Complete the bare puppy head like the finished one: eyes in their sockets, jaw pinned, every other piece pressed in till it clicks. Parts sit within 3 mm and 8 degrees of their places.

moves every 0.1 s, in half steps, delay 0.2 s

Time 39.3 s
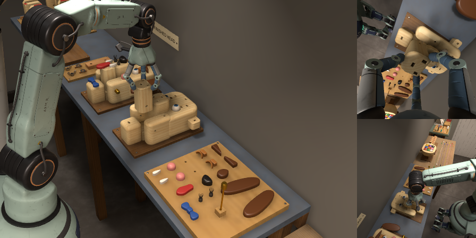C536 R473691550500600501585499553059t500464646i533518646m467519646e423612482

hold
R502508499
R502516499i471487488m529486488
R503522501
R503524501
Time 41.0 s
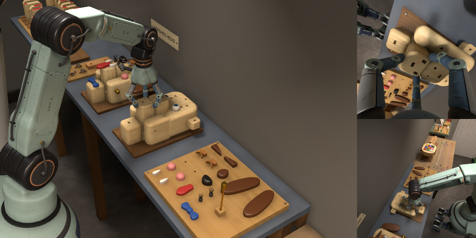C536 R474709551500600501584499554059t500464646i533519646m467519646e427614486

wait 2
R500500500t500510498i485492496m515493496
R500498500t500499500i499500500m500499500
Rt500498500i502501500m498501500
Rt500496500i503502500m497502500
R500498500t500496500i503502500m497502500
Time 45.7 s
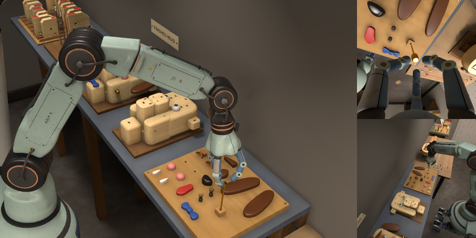C536 R535707454511598482552479417030t500477647i520511646m480512647e446618465

R500512500t500505500i496498500m504497500
R500506500t500505500i496498500m505497500
Rt500505500i496498500
Rt500505500i496498500m505498500
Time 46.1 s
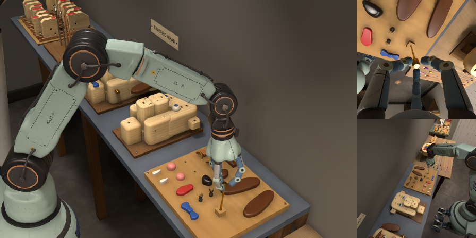C536 R535711454511598481552479417021t500482647i516509647m484509647e448620465

Ri496497500m503499500
Rt500503498i496497498m505497497
Rt500508495i489494493m511493493
Rt500513493i484491489m517490489
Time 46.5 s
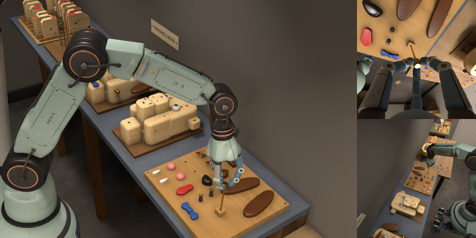C536 R535711454511598481552479417016t500486647i514508648m486508648e448620465

R500490500i484491490
R498480501
R500470500i485492491
R500464500
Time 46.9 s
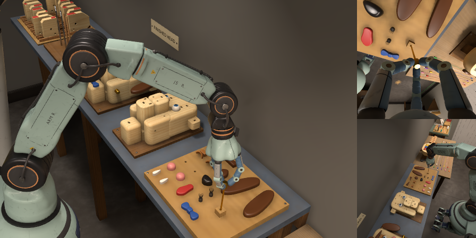C536 R535710454510598481552479417013t500487646i513507646m487507646e448619465

R499456498
R499452498501500502500
R502456499504500505500
R500464500510500507500
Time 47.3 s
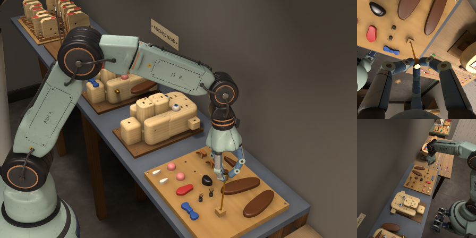C536 R535701454510598482552479417013t500487646i513507646m487507646e445618465

R499472503518500512500
R495478504525500517500
R495486509530500519500
R492494512533502520500
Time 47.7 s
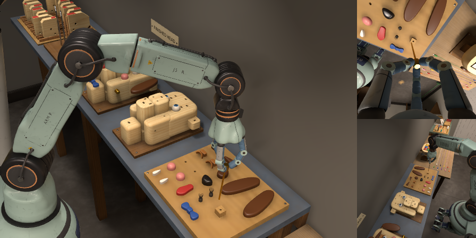C536 R534694455504600492553491416013t500487646i513507646m487507646e446618463

R489502516533502520500i484493491m515490491
R488508518531500521500
R487514519531500521500
R484520522533500520500
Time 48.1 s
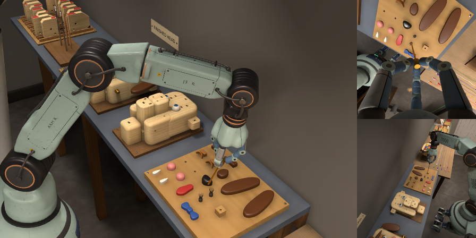C536 R532693458489598516552520417013t500487646i513507646m487507646e453623459

R483524525533502520500
R483528527531502521500
R482534528531500521500
R479538531532500519500
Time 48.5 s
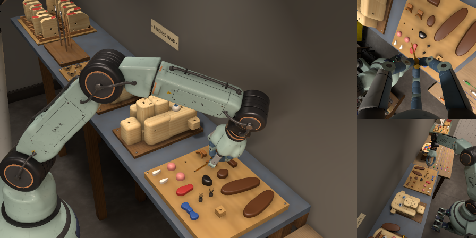C536 R528697464475588540547547425013t500487646i513507646m487507646e459628455

R478542534533500520500
R476544535533500520500
R475548537531502521500
R472550541531502521500
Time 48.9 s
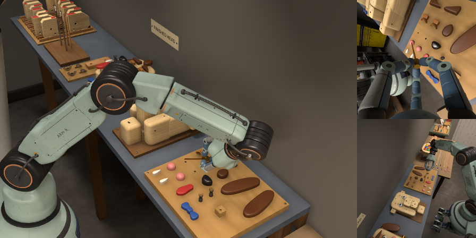C536 R523705472462571559538570440013t500487646i513507646m487507646e466634453

R470554546532500519500
R469554549532500519500
R466556552531500521500
R464556553530500519500
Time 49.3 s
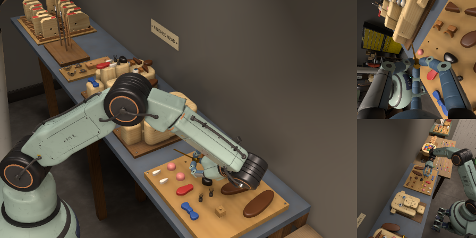C536 R517716482454548574526588460013t500487646i513507646m487507646e472641452

R465548550526502515500
R471536543518502512500
R478520534510500507500
R484508524
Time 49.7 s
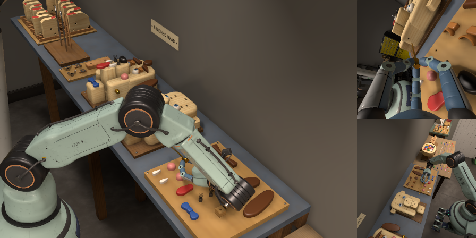C536 R510726494450525583514597479013t500487646i513507646m487507646e479651454

R492500512
hold
hold
hold
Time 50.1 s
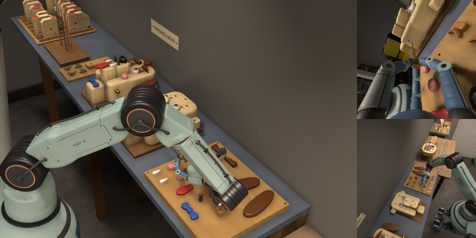C536 R507728498449522583512598482013t500487646i513507646m487507646e480652456

R492500508503500503500
R485502515509500505500
R484502518506498504500
R487500519503498503500
R491500515
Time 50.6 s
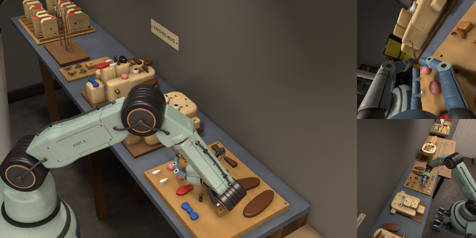C536 R505728500448519584511598485013t500487646i513507646m487507646e481653457

R493500510
R494500507
R496500506
R498500505
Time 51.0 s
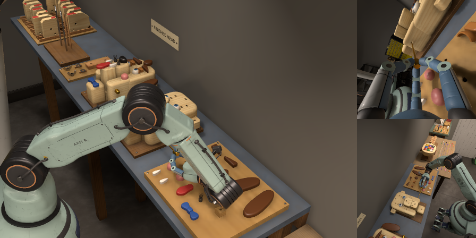C536 R503728503448517583510599486013t500487646i513507646m487507646e481652459

R498500505
R496500506
R494500507
hold
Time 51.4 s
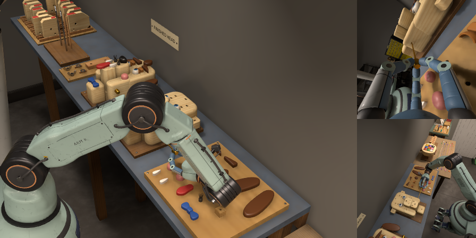C536 R503728505448517583510599486013t500487646i513507646m487507646e480652459

hold
hold
R494500507
R489500516i484494492m516491491
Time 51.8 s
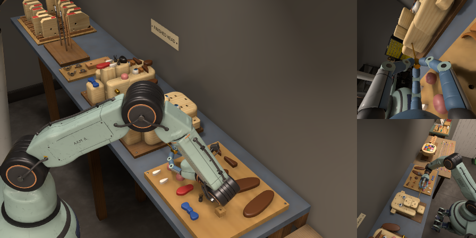C536 R502728506447517583510599486013t500487646i513507646m487507646e480652460

R486500524
R483500527
R483498525
R485498520
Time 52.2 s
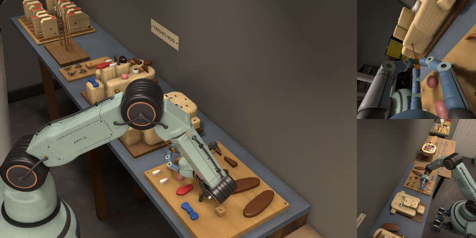C536 R500728509448517583510599486013t500487646i513508646m487507646e479651462

R488500516
R490500517
R487500521
R482500528
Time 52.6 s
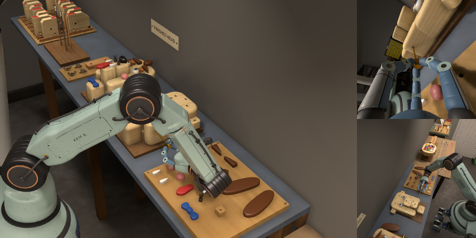C536 R497728513448517583510599486013t500487646i513508646m487507646e478649464

R476500535
R475498537
R478500534
R482500528
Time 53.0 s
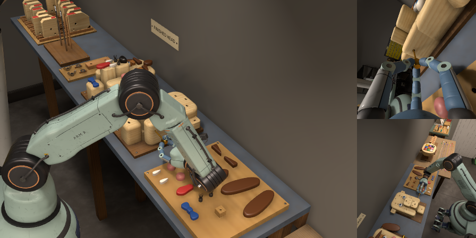C536 R493728520448517583510599486013t500487646i513508646m487507646e477647468

R486500524
R487500519i485492491m517491490
R488500516
R488500518
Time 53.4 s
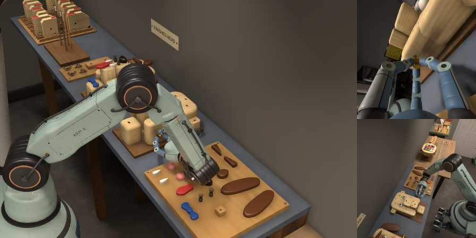C536 R489728526448517583510599486013t500487646i513508646m487507646e475646472

R488500518
R489500516
hold
R494500507
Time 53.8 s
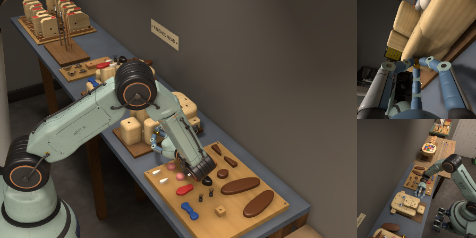C536 R486728530448517583510599487013t500487646i513508646m487508646e474645474

hold
hold
R497500503t500505498i492496497m508495496
R500500500t500499500i499500500m500499500
Rt500498500i502501500m498501500
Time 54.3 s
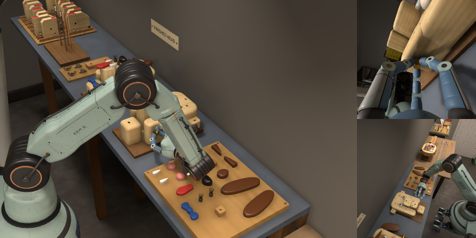C536 R486728530448517584510599486012t500487646i513508646m488508646e474644474

Rt500496500i503502500m497502500
R500500500t500492500i506503500m494503500
R501500497t500491500i507504500m494503500
R507500490i504502500m496502500
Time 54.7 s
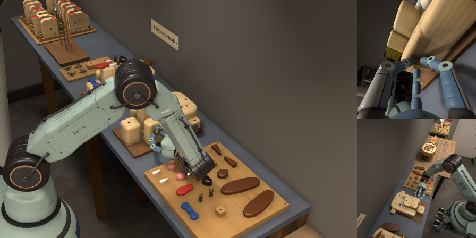C536 R486728531448517583510599487017t500485646i515509646m485509646e474645474

R513500479t500497500
R525498463497500499500
R539494450494500496500
R549488443487500490500
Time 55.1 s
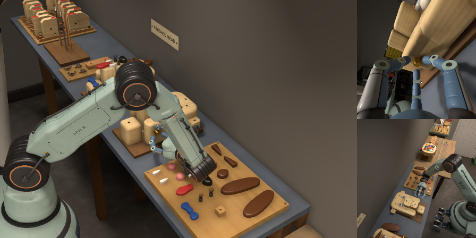C536 R488728528448517583510599486031t500476646i520512646m480512646e475645473

R556482443480500485500
R558478444474498481500
R560476443471498480500t500493500i506503500m493503500
R563478444469498479500t500481500i516509500m483509500
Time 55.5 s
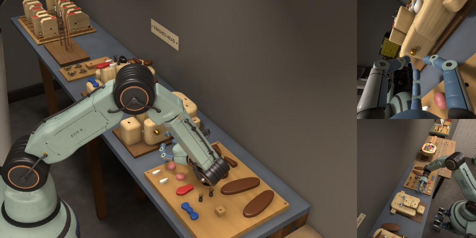C536 R498726516449528581516596477031t500476646i520512646m480512646e474643466

R563480444469498479500t500481500i517510500m482510500
R561482445471498478500t500486500m487508500
R561484445471500478500
R562486447469500479500
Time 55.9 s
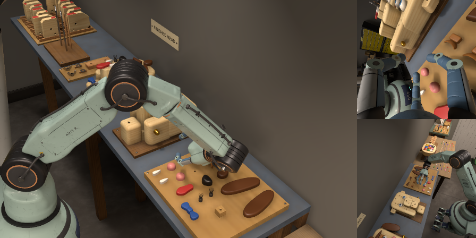C536 R511722503454553571531585456058t500462646i532518646m468518647e470638462

R562488447469498479500
R564490446471498478500
R562492447471498480500
R561494445471498480500
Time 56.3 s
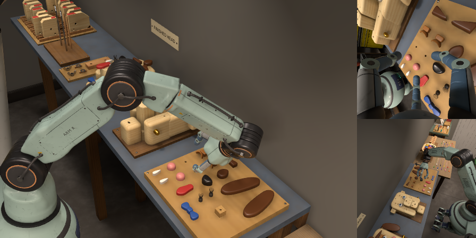C536 R525719490464575556543566439072t500456646i538522646m462522647e469637461

R562496447471498478500
R562500447469498479500
R562504447468498477500
R562510447468500477500
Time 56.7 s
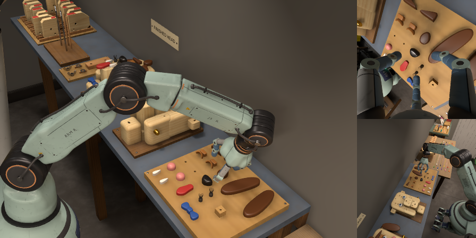C536 R539718477476590537552544427072t500456646i538522646m462522647e471639460

R558514448471498478500
R553522452474498481500
R548532459475498483500
R535540469482498488500
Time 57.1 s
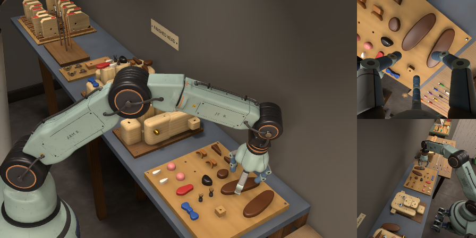C536 R552720464491599515558517420072t500456646i538522646m462522647e473642460

R522548481490500491500
R509540492496500495500
R501530497
R500514500
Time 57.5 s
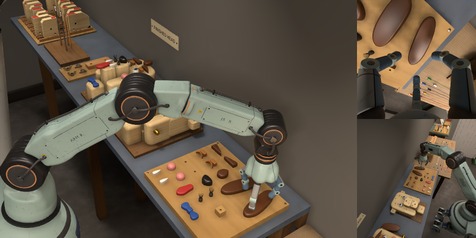C536 R561728456500600501559501419072t500456646i538522646m462522647e477646460

hold
hold
R499512503
R501524502
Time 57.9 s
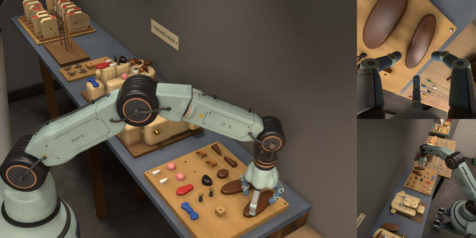C536 R561732456501600501559500420072t500456646i538522646m462522647e477647460

R501532502
R501534502t500505500i496497500m504497500
R500526500
R500514500
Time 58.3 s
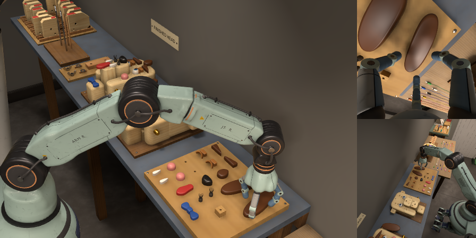C536 R561736456501600501559500420072t500456646i538522646m462522647e478649460

Rt500505500i496498500m504498500
Rt500505500i496498500m504498500
hold
Rt500499500i500500501m504498500
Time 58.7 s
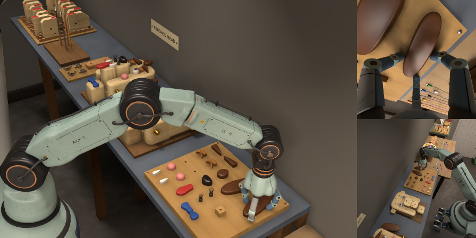C536 R561739456501600500559500419064t500461646i535520646m465520646e479650460

Rt500499500i501500500m504498500
Rm504498500
Rt500503499i496498499
Rt500509498i489494498m510495498
R497506499t500515496i482490495m517491495
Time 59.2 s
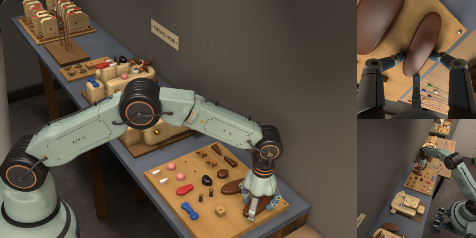C536 R561739456501600500559500419060t500463647i534520646m467519646e479650460

Rt500515496i483489494m517490494
Rt500516496i485488495m516490495
R501504502500500500500i490487496m513489495
hold
